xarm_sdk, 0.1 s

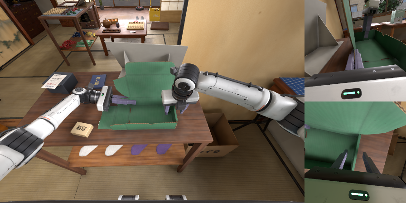R 482 -103 805, 23 -2 -97, 8 -100 4, 62. L 551 96 796, 2 -98 -20, -100 -2 -1, 3. Base. Head 0 50. Camera 147 0 1276, 64 0 -77, 0 -100 0
right.set_servo_cartesian([481.8, -103.2, 805.3, 177.9, -13.5, 4.8])
right.set_gripper_position(412)
left.set_servo_cartesian([551.4, 96.3, 796.0, -176.8, -78.4, -91.9])
left.set_gripper_position(17)
base.move(0.0, 0.0, 0.0)
head.move(0.0, 50.0)

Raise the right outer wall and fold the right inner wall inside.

right.set_servo_cartesian([481.5, -101.6, 818.2, 172.7, -13.7, 13.5])
left.set_servo_cartesian([551.4, 96.0, 794.8, -176.0, -78.2, -92.8])
left.set_gripper_position(2)
head.move(-0.2, 49.9)
